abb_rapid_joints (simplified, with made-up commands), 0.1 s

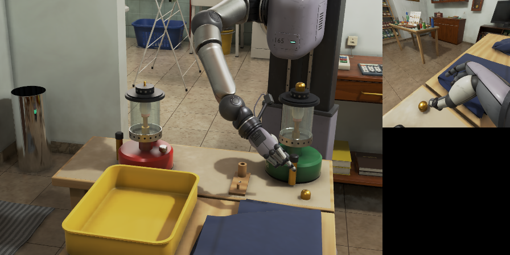R joints 89 7 48 63 23 -22 -46, 539 162 118, -38 62 -68, 85 52 0, 41, tips 12 3 104, 12 75 105, 5 37 62, -9 34 55. Torso joints 825. Base. Camera 1799 522 720, -83 -42 -37, -46 89 2
MoveAbsJ [89.5,6.6,48.3,62.9,23.0,-21.9,-45.9], v10, fine, tool0;
g_MoveTo 40.8;
Set_thumb [12.4,2.7,104.4];
Set_index [12.2,75.5,105.3];
Set_middle [5.4,36.6,61.9];
Set_ring [-8.5,33.6,55.3];
Set_torso [824.8];
Set_base [0.0,0.0,0.0];

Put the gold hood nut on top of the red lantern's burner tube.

MoveAbsJ [82.7,4.0,50.4,59.3,22.2,-19.9,-49.7], v300, fine, tool0;
g_MoveTo 41.0;
Set_thumb [12.4,2.6,104.5];
Set_index [12.2,75.7,105.3];
Set_middle [5.4,36.7,61.8];
Set_ring [-8.5,33.6,55.4];
Set_base [0.0,0.1,0.0];
